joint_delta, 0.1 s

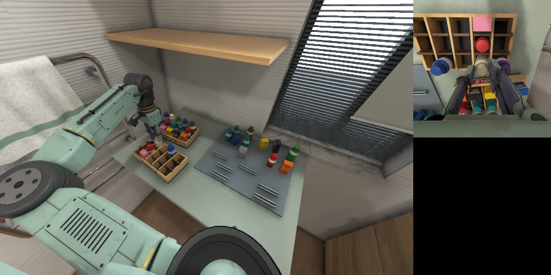R joints -89 99 81 91 -99 -99 18, 624 368 108, 0 0 -100, 36 93 0, 30. Torso joints 553. Base. Camera 235 22 547, 70 19 -69, 26 -96 0

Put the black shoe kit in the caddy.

R500501498499499498500501 B500500500
